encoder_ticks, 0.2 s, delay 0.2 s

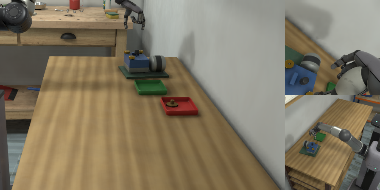R joints 145 14 -94 103 51 -35 -19, 145 -625 204, 1 0 -100, -13 -99 0, 37, tips 13 6 104, 13 73 105, 6 37 63, -8 34 55. Torso joints 714. Base. Camera -1633 -618 549, 94 -3 -34, -1 -100 4
3702,2202,981,3220,2624,1649,1827,37,13,6,104,13,73,105,6,37,63,-8,34,55,714,0,0,2048

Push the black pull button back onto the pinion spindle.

done
